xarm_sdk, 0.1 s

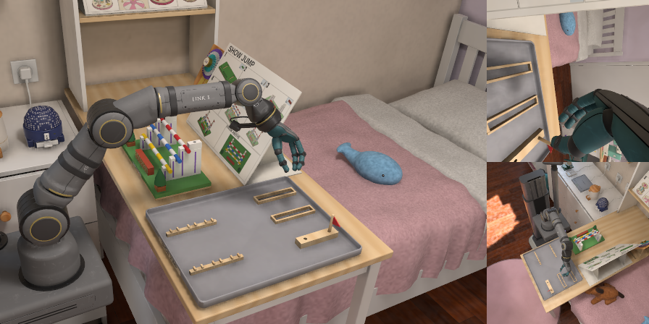R 613 -148 149, -5 -60 -80, 98 12 -15, 21, tips 13 23 105, 20 56 105, 6 56 105. Base. Camera -56 -994 796, 46 73 -52, 87 -49 7
arm.set_servo_cartesian([613.4, -148.0, 148.9, -169.1, 35.8, 103.1])
arm.set_gripper_position(220)
arm.move_thumb(12.6, 22.5, 104.6)
arm.move_index(20.4, 55.9, 105.3)
arm.move_middle(5.8, 56.0, 105.3)
base.move(0.0, 0.0, 0.0)

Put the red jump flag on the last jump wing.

arm.set_servo_cartesian([637.3, -211.9, 132.5, -174.8, 35.3, 96.8])
arm.set_gripper_position(222)
arm.move_thumb(12.6, 22.0, 104.5)
arm.move_middle(5.8, 56.1, 105.3)
base.move(0.1, -0.1, 0.0)
